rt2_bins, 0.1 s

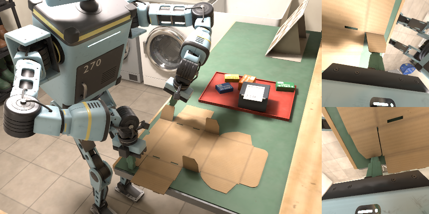R 461 -217 838, 1 -3 -100, 98 21 0, 0. L 390 114 881, -35 -6 -93, -91 -21 35, 0. Base. Camera 1069 -723 1662, -54 60 -59, 77 63 -5

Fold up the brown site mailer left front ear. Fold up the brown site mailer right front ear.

0 128 125 129 128 128 128 255 130 118 129 132 115 129 255 128 128 128
